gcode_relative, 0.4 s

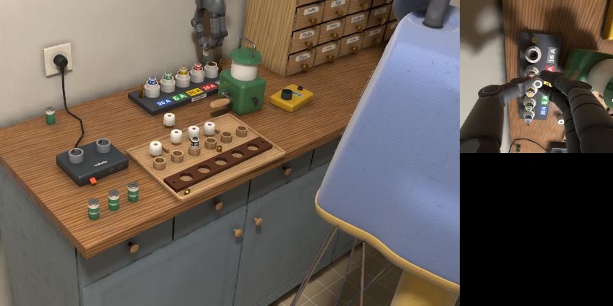R 766 -241 1015, 0 1 -100, -97 23 0, 11, tips 0 -18 176, 15 15 178, -15 16 178. Camera -201 1221 1817, 41 -71 -57, -83 -55 9

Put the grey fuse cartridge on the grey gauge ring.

G91 G1 X2.3 Y-36.1 Z-26.6 A0.0 B0.0 C0.0 S0.0
